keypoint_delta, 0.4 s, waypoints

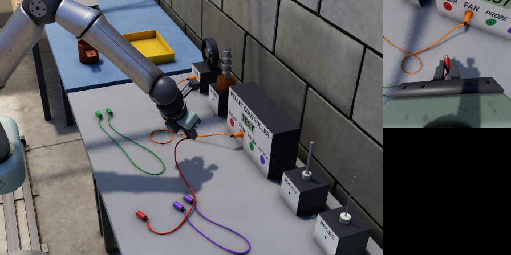R 3 838 1219, 33 87 37, 74 0 -67, 13. Base. Camera 925, 0 56 83, 100 -1 0

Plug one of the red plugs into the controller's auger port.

R548532625550499451515498458 B500500500
